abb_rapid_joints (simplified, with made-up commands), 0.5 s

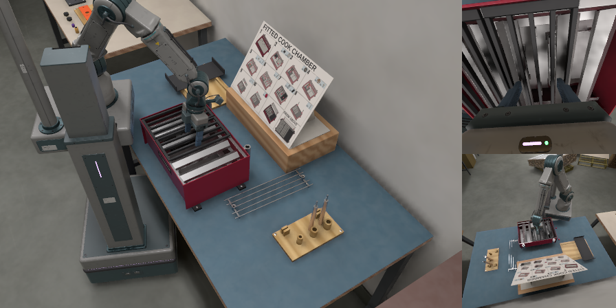R joints 136 32 21 117 -28 42 -27, -172 -355 147, -7 15 -99, -92 -39 1, 73. Torso joints 543. Base. Camera -1284 -351 1252, 67 -9 -74, -13 -99 0
MoveAbsJ [136.2,31.8,20.9,117.4,-28.4,41.8,-27.4], v10, fine, tool0;
g_MoveTo 72.7;
Set_torso [542.8];
Set_base [0.0,0.0,0.0];

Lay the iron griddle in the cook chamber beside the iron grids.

MoveAbsJ [139.3,27.1,24.7,116.4,-25.5,47.5,-30.3], v100, fine, tool0;
Set_base [-0.1,0.0,0.0];
